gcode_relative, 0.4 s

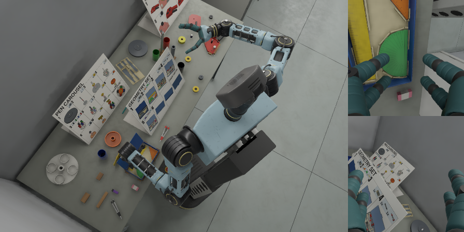R 521 -199 393, 35 93 -8, 87 -29 41, 112, tips 19 -66 131, 19 66 131, -19 66 131, -19 -66 131. L 179 327 65, -32 -14 -94, -86 -36 35, 44, tips 18 30 131, 19 -30 131, -19 -30 131, -19 30 131. Base. Camera -39 460 1560, 21 -28 -93, -62 -78 9

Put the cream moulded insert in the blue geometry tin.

T2 G91 G1 X-1.7 Y-1.0 Z8.1 A0.0 B0.0 C0.0 S44.3
